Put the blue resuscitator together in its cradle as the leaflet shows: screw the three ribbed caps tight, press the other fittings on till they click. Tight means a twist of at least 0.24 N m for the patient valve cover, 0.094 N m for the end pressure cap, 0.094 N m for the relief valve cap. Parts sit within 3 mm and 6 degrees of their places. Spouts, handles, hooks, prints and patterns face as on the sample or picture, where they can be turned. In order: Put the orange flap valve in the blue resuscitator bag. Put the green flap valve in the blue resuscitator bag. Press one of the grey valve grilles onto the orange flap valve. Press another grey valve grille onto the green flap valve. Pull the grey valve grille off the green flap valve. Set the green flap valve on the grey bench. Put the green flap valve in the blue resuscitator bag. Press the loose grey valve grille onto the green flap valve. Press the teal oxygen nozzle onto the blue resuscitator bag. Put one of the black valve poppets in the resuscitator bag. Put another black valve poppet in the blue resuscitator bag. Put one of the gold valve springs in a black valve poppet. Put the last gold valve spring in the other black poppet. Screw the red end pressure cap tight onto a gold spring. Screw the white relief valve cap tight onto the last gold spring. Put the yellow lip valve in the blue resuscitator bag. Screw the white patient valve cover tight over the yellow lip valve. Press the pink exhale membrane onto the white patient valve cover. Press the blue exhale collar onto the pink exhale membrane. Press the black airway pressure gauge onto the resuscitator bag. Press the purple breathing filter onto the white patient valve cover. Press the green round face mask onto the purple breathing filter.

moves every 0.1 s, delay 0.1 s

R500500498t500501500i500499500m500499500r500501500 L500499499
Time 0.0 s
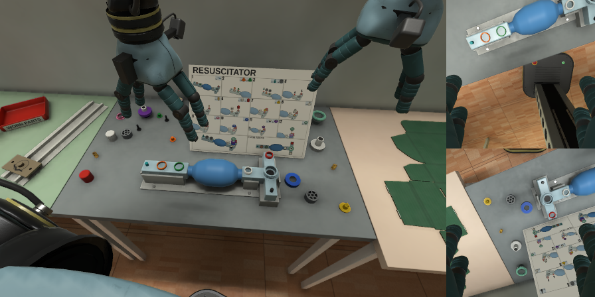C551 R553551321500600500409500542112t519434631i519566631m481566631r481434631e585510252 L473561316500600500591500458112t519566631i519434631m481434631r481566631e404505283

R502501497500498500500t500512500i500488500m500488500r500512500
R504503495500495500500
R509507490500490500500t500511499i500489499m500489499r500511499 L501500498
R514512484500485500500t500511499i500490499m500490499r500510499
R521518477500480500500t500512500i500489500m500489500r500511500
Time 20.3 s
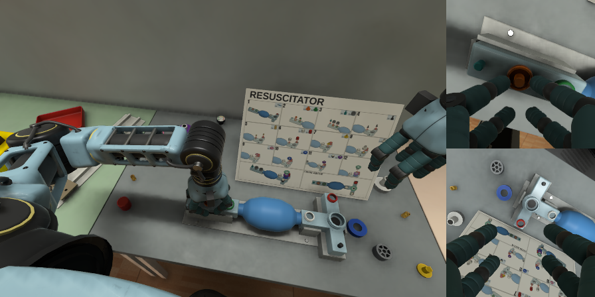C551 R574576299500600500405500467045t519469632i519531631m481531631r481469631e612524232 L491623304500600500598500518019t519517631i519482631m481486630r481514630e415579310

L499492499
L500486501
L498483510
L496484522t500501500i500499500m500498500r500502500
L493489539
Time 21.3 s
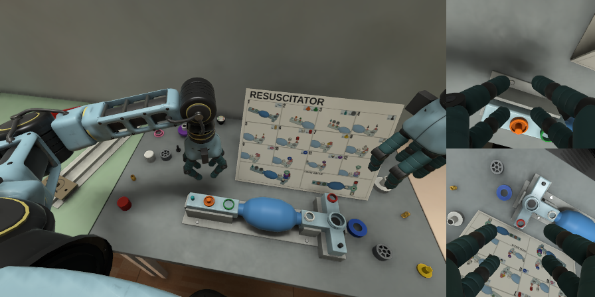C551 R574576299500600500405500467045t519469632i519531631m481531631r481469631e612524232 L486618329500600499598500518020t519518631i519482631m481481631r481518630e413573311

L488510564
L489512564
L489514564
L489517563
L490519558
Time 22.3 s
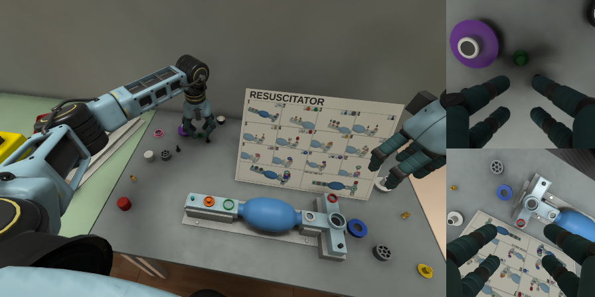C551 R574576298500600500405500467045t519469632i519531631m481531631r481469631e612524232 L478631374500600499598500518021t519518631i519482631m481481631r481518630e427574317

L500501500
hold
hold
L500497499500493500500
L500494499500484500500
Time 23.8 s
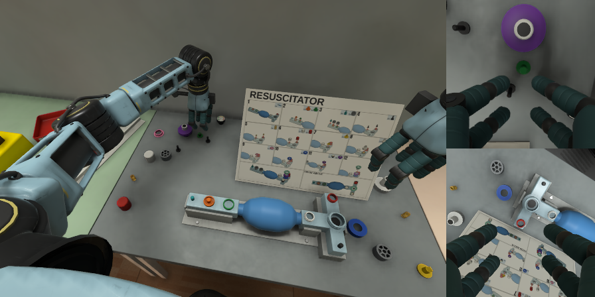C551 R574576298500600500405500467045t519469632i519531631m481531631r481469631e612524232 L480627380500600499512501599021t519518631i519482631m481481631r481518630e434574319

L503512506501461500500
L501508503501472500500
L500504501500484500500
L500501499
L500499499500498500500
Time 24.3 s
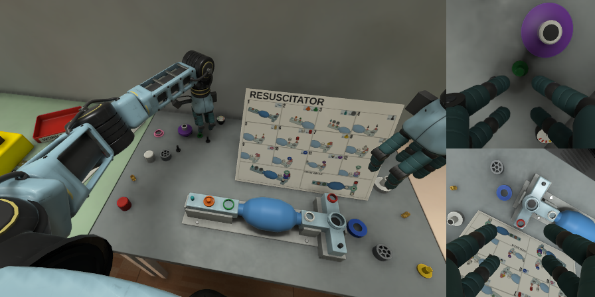C551 R574576298500600500405500467045t519469632i519531631m481531631r481469631e612524232 L481632383500600500466500594021t519518631i519482631m481481631r481518630e439575319

hold
hold
L499504498
L499509498
L499517498
L500520498
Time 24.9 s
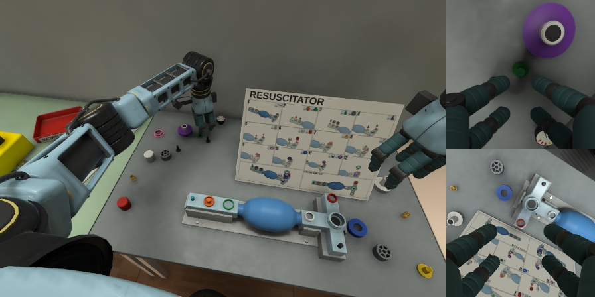C551 R574576298500600500405500467045t519469632i519531631m481531631r481469631e612524232 L481633383500600500465500594021t519518631i519482631m481481631r481518630e439576319

L500519498
L500514498t500496500i500505500m500504500r500496500
L500508499
Lt500496500
Lt500496500i500505500m500504500r500496500
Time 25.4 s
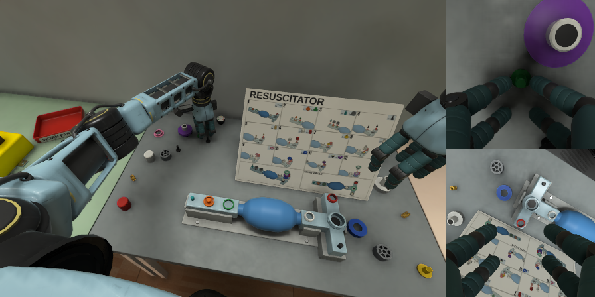C551 R574576298500600500405500467045t519469632i519531631m481531631r481469631e612524232 L481640383500600500465500594015t519515631i519485631m481483631r481516630e441578318

Lt500496500i500505500
Lt500496500i500505500m500504500r500496500
L500499498500499500500t500501500i500499500m500504501r500496501
hold
Lm500504500r500496500
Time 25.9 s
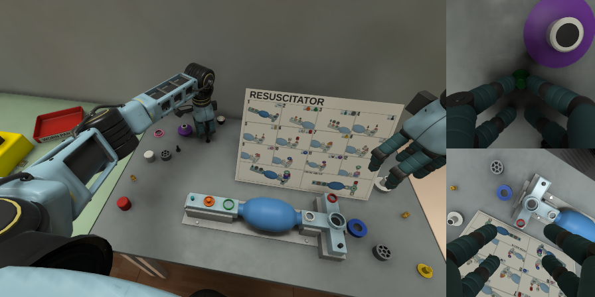C551 R574576298500600500405500467045t519469632i519531631m481531631r481469631e612524232 L482640383500600500465500594009t519513631i519488632m481488631r481511631e441578318

Lm500505500r500495500
Lm500505500r500495500
Lt500496499i500507498m500505498r500495498
L499498499t500495500i500506500m500503500r500497500
L500491499t500499500i500501500m500502499r500498499
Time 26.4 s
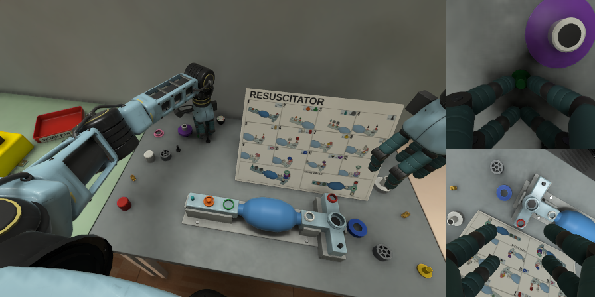C551 R574576298500600500405500467045t519469632i519531631m481531631r481469631e612524232 L482641383500600500464500593009t519513631i519488631m481493632r481507631e441578318

L500483497t500497498i500506497m500508497r500492497e498499500
L504471488500498500500t500493496i500513493m500514493r500486493
L507463476500496500500t500490496i500516492m500517491r500483491
L512461461500492500500m500517491
L516464448500490500500
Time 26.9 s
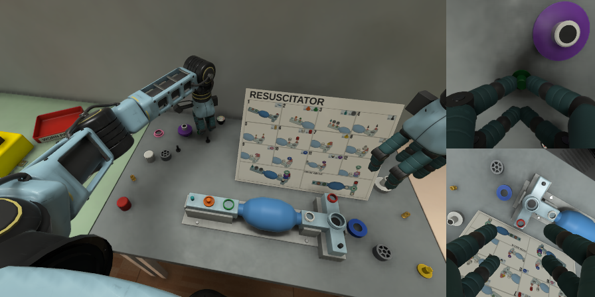C551 R574576298500600500405500467045t519469632i519531631m481531631r481469631e612524232 L483633380500600500463500593006t519512630i519490630m481494631r481505631e437578318

L519470439500489500500t500491496
L521476436499489500500
L522480435499489500500e487500496
L522484434498488500500e490493500
L522486433499488500500e492489502
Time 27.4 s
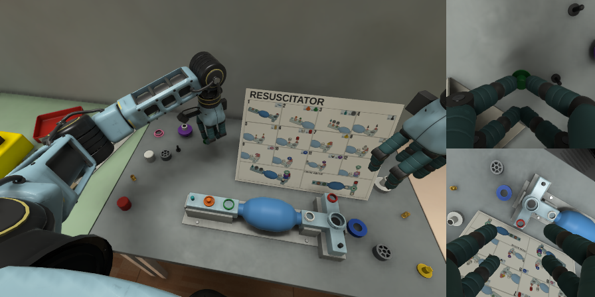C551 R574576298500600500405500467045t519469632i519531631m481531631r481469631e612524232 L491620356500600501449499586006t519511630i519490630m481494631r481505631e428580315

L522489432498488500500e497489504
L522491431498488500500e503490505
L522493432498488500500e508490507
L521497435498489499500e512495506
L519502441499489499500e516502504
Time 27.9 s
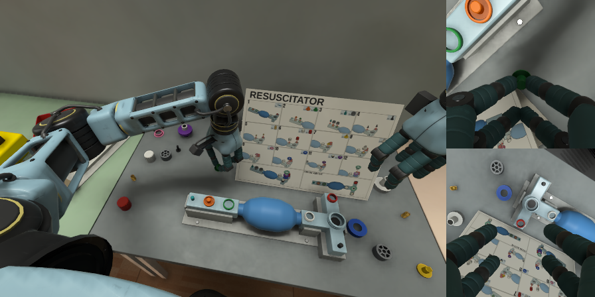C551 R574576298500600500405500467045t519469632i519531631m481531631r481469631e612524232 L500616328500600501435499576006t519511630i519490630m481494631r481505631e426575316

L514507455499491500500e514506502
L509510470499493500500
L504508485
hold
L500501498
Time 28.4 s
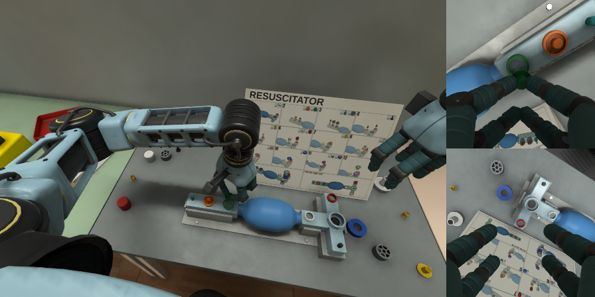C551 R574576299500600500405500467045t519469632i519531631m481531631r481469631e612524232 L506618311500600501426499567006t519511630i519490630m481494631r481505631e431577317

hold
hold
L499503497
L498506496
L497510496
L497512497
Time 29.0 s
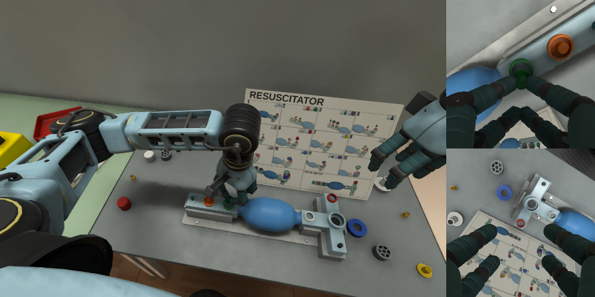C551 R574576298500600500405500467045t519469632i519531631m481531631r481469631e612524232 L506620310500600500426500567006t519511630i519490630m481494631r481505631e431577317

L498511498
L499509498
hold
hold
hold
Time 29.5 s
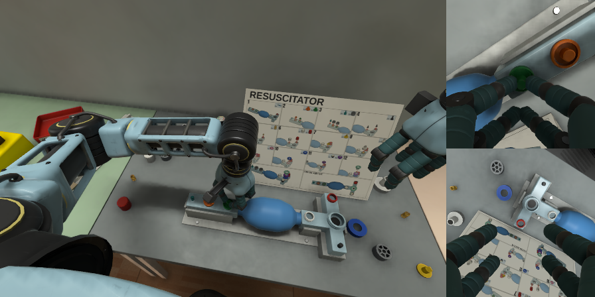C551 R574576298500600500405500467045t519469632i519531631m481531631r481469631e612524232 L505624309500600500426500567006t519511630i519490630m481494631r481505631e430579316

hold
Lt500495498i500507497m500509496r500492496
L499499499500499500500t500501500i500501500m500501500r500501500
Lt500502500i500498500m500498500r500502500
Lt500504500i500496500m500496500r500504500
L500499500t500506500i500494500m500489500r500510500
Li500494500
Lt500501500i500497500
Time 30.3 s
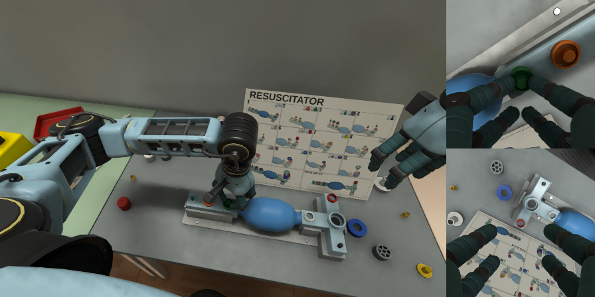C551 R574576298500600500405500467045t519469632i519531631m481531631r481469631e612524232 L505624309500600500425500566015t519516630i519486631m481490631r481511631e430579316

R500500499500499500500 L500498499
R502506497500494500500 L499493499
R505514493500487500500 L498485500
R510528488500475500500 L491479506
R515541483500465500500 L482475515t500506500i500494500m500494499r500507499
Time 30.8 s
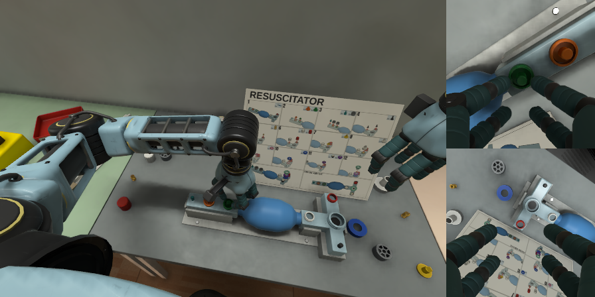C551 R574578298500600500408500462045t519469632i519531631m481531631r481469631e613525231 L505622310500600500425500566019t519517630i519482631m481482632r481517632e430578316

R518552480500458500500 L470476526t500513500i500487500m500487499r500513499
R520557478500455500500 L460478535t500512501
R521559477500455500500 L453483541m500492500r500508500
R521559477501455500500e511525477 L450486544
R520560478501455500500 L449489544
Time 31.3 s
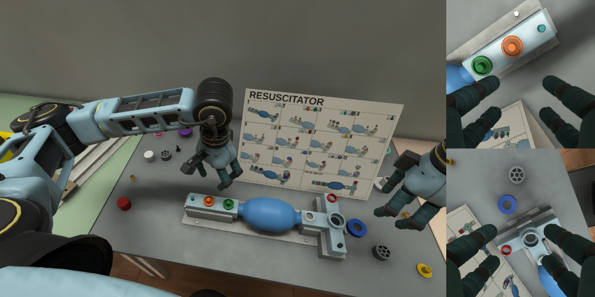C551 R582599290500600500444499417046t519469632i519531631m481531631r481469631e619536224 L493612321500600500425500566043t519530631i519471631m481471631r481529631e418571314

R520559478501454500500 L449491544
R518557480500455499500 L449493544
R516552483500457499500 L450496544
R511541488500465499500 L452501542
R507528492501475500500 L457505538
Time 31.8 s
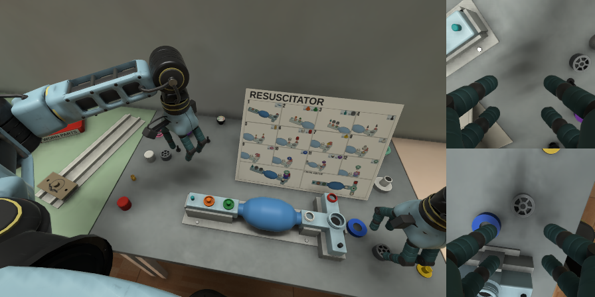C551 R590624282500600500507500400046t519469632i519531631m481531631r481469631e622546216 L471608340500600499425501567045t519530631i519470631m481470631r481530631e403563307

R503515496501486500500 L468509527
L480511516
L491509507
hold
hold
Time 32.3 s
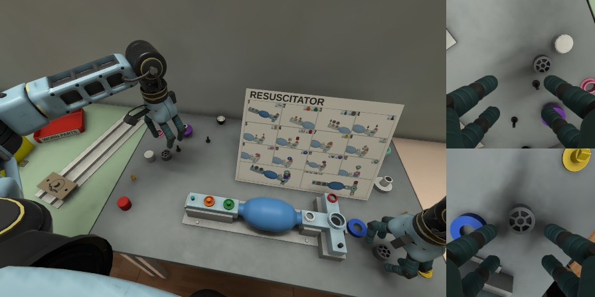C551 R592632280500600500529500404046t519469632i519531631m481531631r481469631e623549215 L459612351500600499425500566045t519530631i519470631m481470631r481530631e399562303

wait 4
L501500499
hold
hold
L501499498
hold
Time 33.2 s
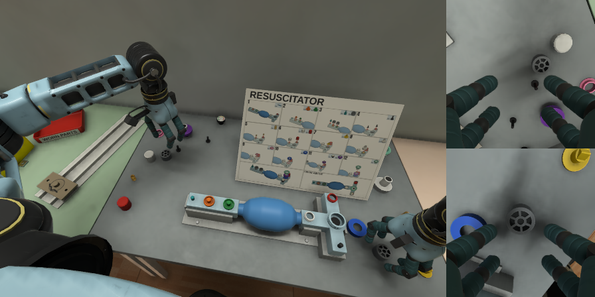C551 R592632280500600500529500404046t519469632i519531631m481531631r481469631e623549215 L459612352500600500425500566045t519530631i519470631m481470631r481530631e399562304

hold
R499504498 L500499499
R499509498
R499517499
R500520499e498504510
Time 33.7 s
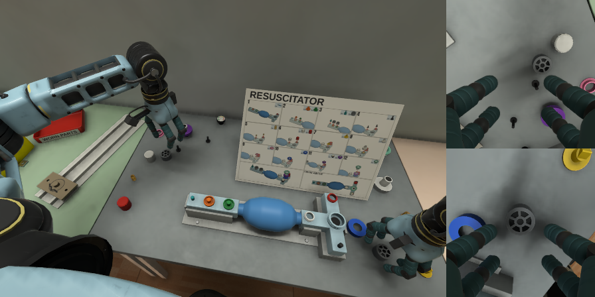C551 R592633280500600500529500404046t519469632i519531631m481531631r481469631e623549215 L459612351500600500425500566045t519530631i519470631m481470631r481530631e399562304

R500519499
R500515499t500506500i500495500m500495500r500505500
hold
R500503499500499500500t500506500i500495500m500495500r500505500
Rt500506500i500495500m500495500r500505500
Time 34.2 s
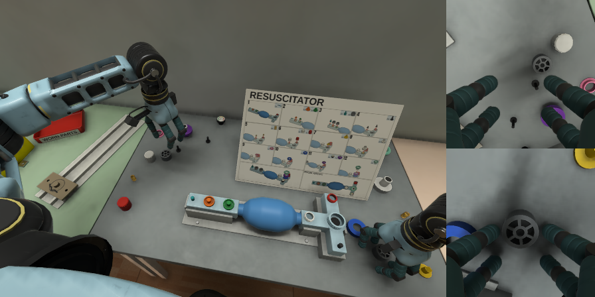C551 R592640280500600500529500404038t519473632i519528631m481528631r481472631e622551218 L459613351500600500425500566045t519530631i519470631m481470631r481530631e399562304

R500500499500500500500t500506500i500494500m500494500r500506500
Rt500501500i500499500m500495500r500505500
R500500499500500500500t500500499m500495500r500505500
Rm500495500r500506500
Rm500495500
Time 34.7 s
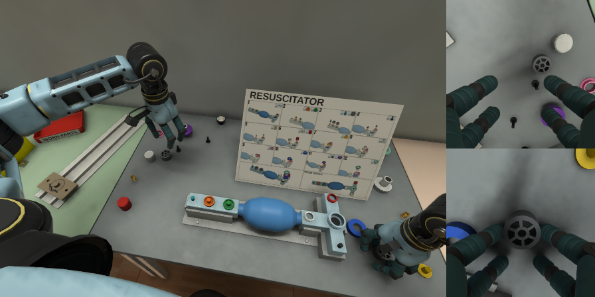C551 R592641280500600500529500404033t519477632i519526632m481521631r481479631e622551218 L459613351500600500425500566045t519530631i519470631m481470631r481530631e399562304

Rm500495500r500505500
Rm500495500r500505500
Rm500495500r500505500
Rm500495500r500506500
Rm500495500r500506500
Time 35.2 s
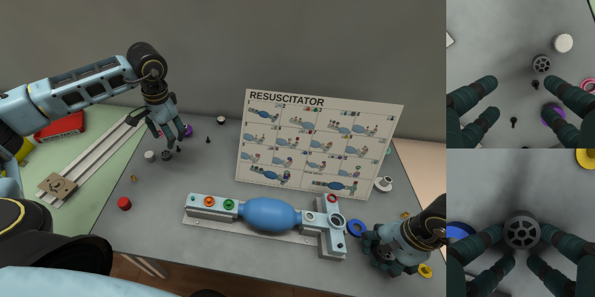C551 R592641280500600500530500405033t519477631i519526632m481513631r481487631e622551218 L459613351500600500425500566045t519530631i519470631m481470631r481530631e399562304

Rm500495500r500506500
Rm500494500r500506500
Ri500497499m500498499r500502499
Rt500514495i500478492m500482489r500518489
Rt500526489i500461481m500467475r500533475
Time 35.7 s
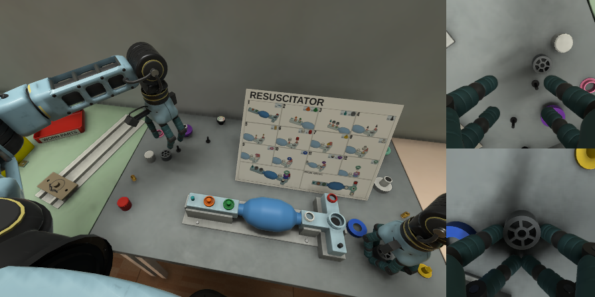C551 R592641280500600500530500405033t519477631i519526631m481508632r481494632e622551218 L459613351500600500425500566045t519530631i519470631m481470631r481530631e399562304

Rt500533482i500453469m500459463r500540462
R500498499t500532483m500461464r500539463
R500493499r500539464
R499486499t500530484i500453469
R494473500
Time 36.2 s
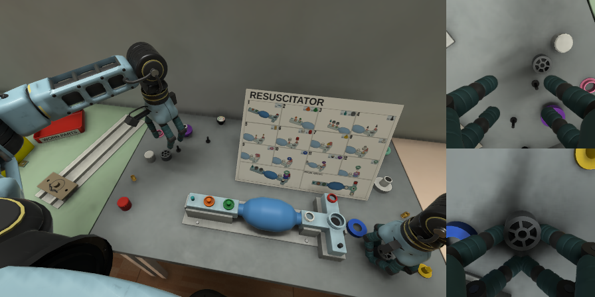C551 R592640280500600500530500405027t519480629i519523631m481505630r481496630e622551218 L459613351500600500425500566045t519530631i519470631m481470631r481530631e399562304

R487462502
R476456504
R466456506
R457460508e494482524
R451464509e490482533
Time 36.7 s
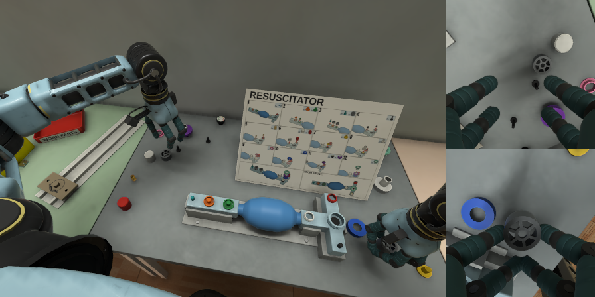C551 R586625281500600500530500405027t519480629i519523631m481505630r481496630e622547218 L459612351500600500425500566045t519530631i519470631m481470631r481530631e399562304

R448468510e488481536
R446472509e484484540
R445475510e480483542
R444479510
R448486509
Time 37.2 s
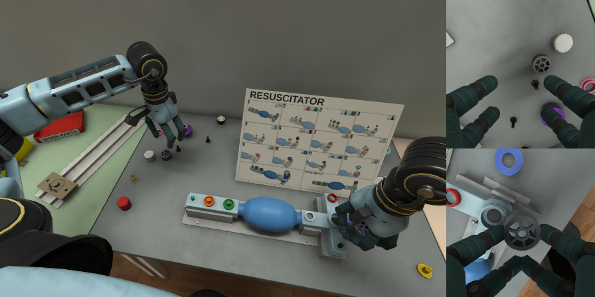C551 R564612286501600500530500405027t519480629i519523631m481505630r481496630e617539233 L459612351500600500425500566045t519530631i519470631m481470631r481530631e399562304

R454492508
R468501505
R481506503
R492506500
hold
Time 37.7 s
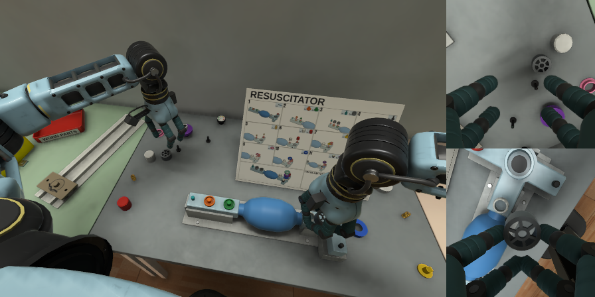C551 R547609289500600499530499405027t519480629i519523631m481505630r481496630e608536247 L459612351500600500425500566045t519530631i519470631m481470631r481530631e400562303

hold
hold
R500500499 B500500501
B502498508
B505494520
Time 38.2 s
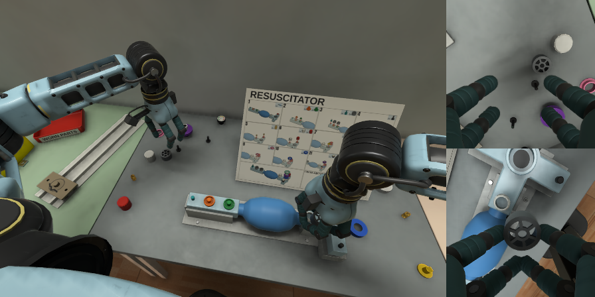C551 R546610289500600500530500405027t519480629i519523631m481505630r481496630e608536247 L459612351500600500425500566045t519530631i519470631m481470631r481530631e400562304

B510488536
B514484550
B517481561
B519479569
B520478575
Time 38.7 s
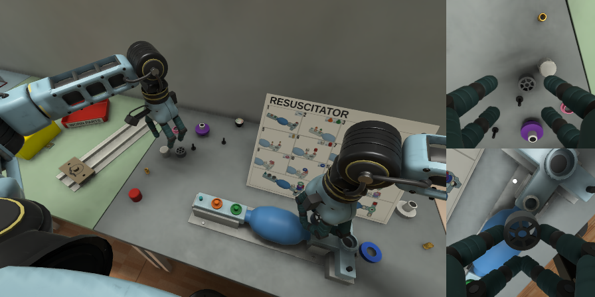C551 R546610289500600500530500405027t519480629i519523631m481505630r481496630e607536244 L459612351500600500425500566045t519530631i519470631m481470631r481530631e400562306

B521477577
B520478575
B519479570
B517482562
B514485551
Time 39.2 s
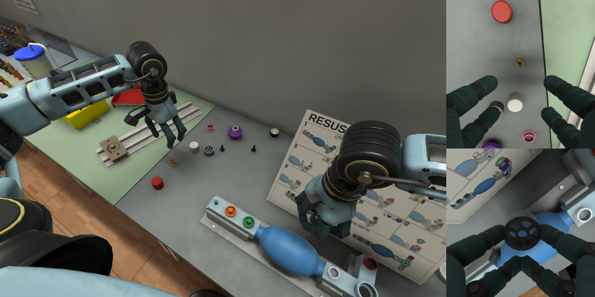C551 R546610289500600500530500405027t519480629i519523631m481505630r481496630e607536245 L459612351500600500425500566045t519530631i519470631m481470631r481530631e400562305

B510489537
B506493522
hold
hold
hold
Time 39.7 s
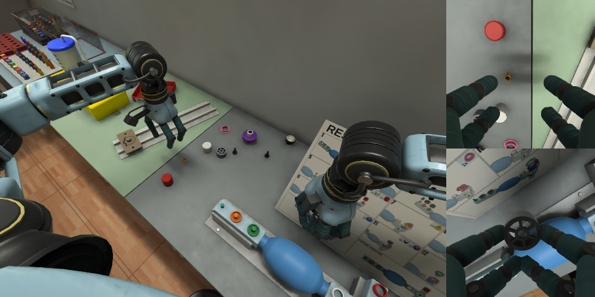C551 R546610289500600500530500405027t519480629i519523631m481505630r481496630e607536248 L459612351500600500425500566045t519530631i519470631m481470631r481530631e399562303

hold
hold
hold
hold
hold
R493499500
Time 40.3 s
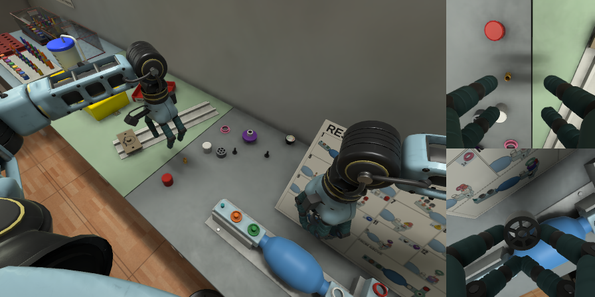C551 R546610289500600500530500405027t519480629i519523631m481505630r481496630e607536248 L459612351500600500425500566045t519530631i519470631m481470631r481530631e399562303

R485499501t500530485i500453468
R469499503
R455499505
R443500507
R437501508
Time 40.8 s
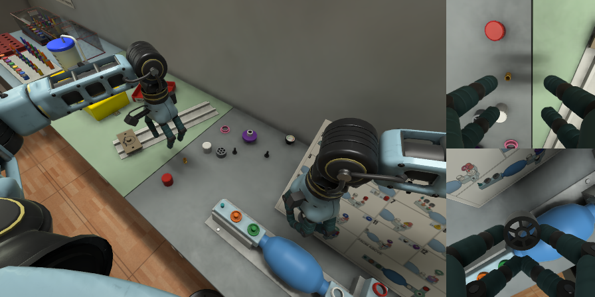C551 R537609290500600500530499405027t519480629i519523631m481505630r481496630e602536254 L459612351500600500425500566045t519530631i519470631m481470631r481530631e399562304

R435502508
R435504507
R439508507
R446512505
R462515504
